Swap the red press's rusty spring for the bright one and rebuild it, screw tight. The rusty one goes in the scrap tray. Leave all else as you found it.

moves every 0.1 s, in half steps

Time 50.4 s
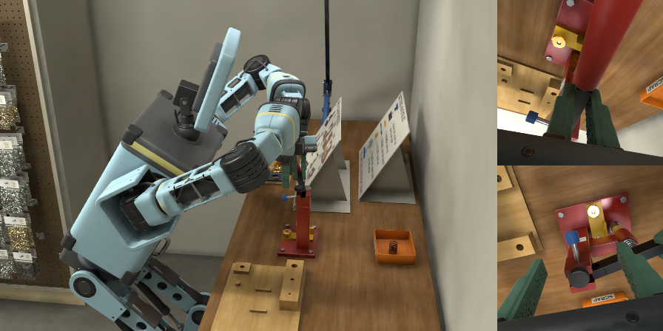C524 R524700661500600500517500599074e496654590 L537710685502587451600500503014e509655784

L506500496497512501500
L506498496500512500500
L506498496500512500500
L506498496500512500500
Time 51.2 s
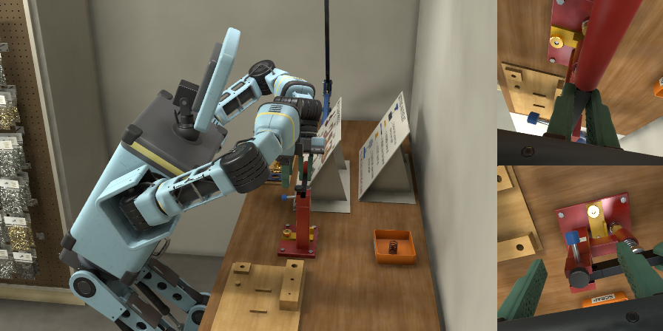C524 R524700661500600500517500599074e496654590 L540710683494587451599500487014e513658781

hold
L503498499500502500500
hold
hold
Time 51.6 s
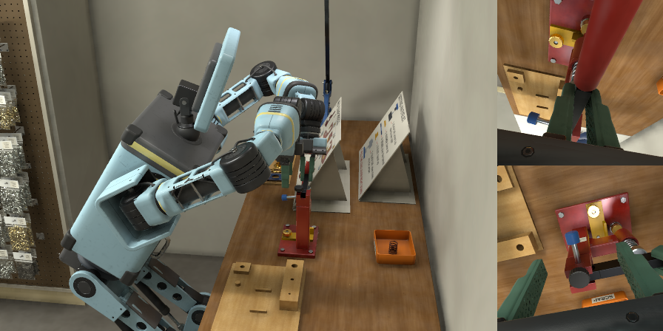C524 R524700661500600500517500599074e496654590 L541710683492587451599500484014e514659780

R500502500498500499464
R496508498499500493500 L497498490
R491516496499498487500 L495500481
R486524492498500480500 L495500481
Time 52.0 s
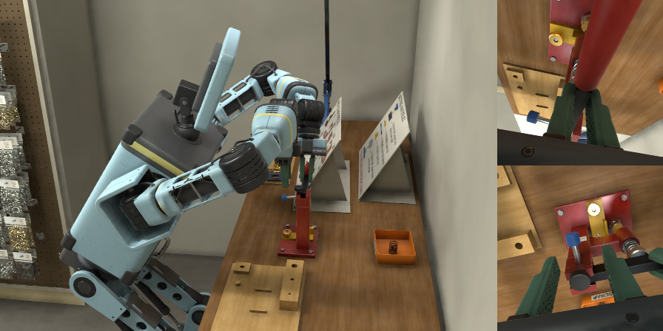C524 R523701661505600499516500599039e495654588 L541710681492587451599500484014e515658778

R483530493495500476493 L497502486
R487530495496500477500 L499500493
R494530498497500481500e501508492
R499530497496500483500e510520496
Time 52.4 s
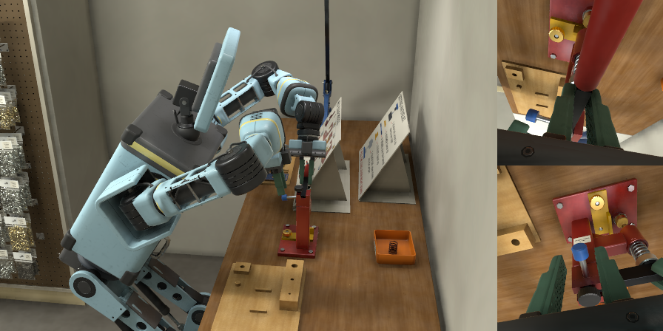C524 R521708660522598496516500599032e494654585 L540710679492587451599500484014e515658776

R503530499498500484500e511520500
R502526501499500487500
R500524500498500488500
hold
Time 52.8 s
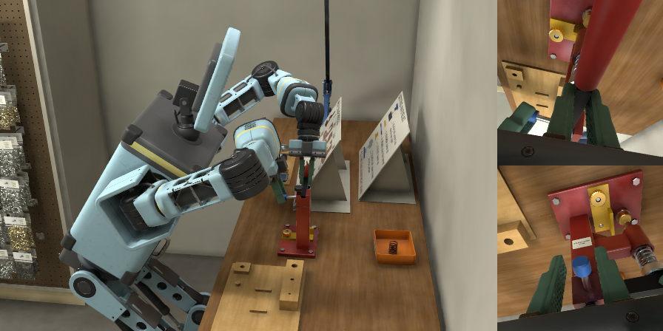C524 R521714659532595495516500599032e496657585 L540710679492587451599500484014e515658776

R500504500
hold
R500500500500500500468
hold
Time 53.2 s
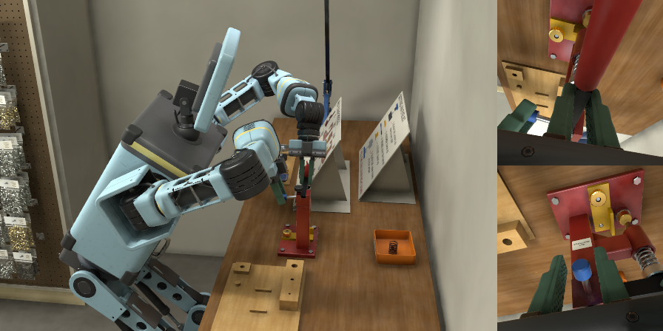C524 R521715659533594495516500599023e496657585 L540710679492587451599500484014e515658776

hold
hold
R500498500501500503500
R500496500501500509500
